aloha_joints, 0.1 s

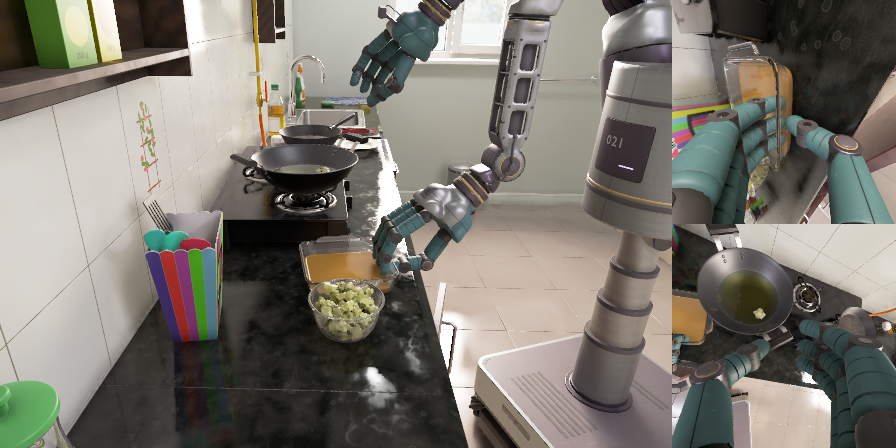R joints 1 29 -2 123 71 -34 3, 730 -333 389, 52 -31 -80, -9 -95 31, 49, tips 0 -40 232, 37 38 235, 0 38 235, -37 37 235. L joints -23 85 -22 100 8 -44 4, 796 -9 36, 71 -12 -69, -68 10 -72, 2, tips 0 17 230, 37 -13 235, 0 -13 235, -37 -13 235. Torso joints 361. Camera 1226 914 579, -28 -87 -40, -95 30 1
[-0.402, 1.476, -0.377, 1.751, 0.132, -0.764, 0.075, 0.01, 0.000, 0.017, 0.230, 0.037, -0.013, 0.235, 0.000, -0.013, 0.235, -0.037, -0.013, 0.235, 0.015, 0.513, -0.029, 2.149, 1.237, -0.601, 0.049, 0.24, 0.000, -0.040, 0.232, 0.037, 0.038, 0.235, 0.000, 0.038, 0.235, -0.037, 0.037, 0.235, 0.361]

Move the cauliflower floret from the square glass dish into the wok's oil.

[-0.412, 1.447, -0.380, 1.753, 0.135, -0.690, 0.066, 0.02, 0.000, 0.019, 0.230, 0.037, -0.013, 0.235, 0.000, -0.013, 0.234, -0.037, -0.014, 0.235, 0.014, 0.514, -0.029, 2.149, 1.237, -0.602, 0.049, 0.24, 0.000, -0.040, 0.232, 0.037, 0.038, 0.234, 0.000, 0.038, 0.235, -0.037, 0.037, 0.235, 0.361]
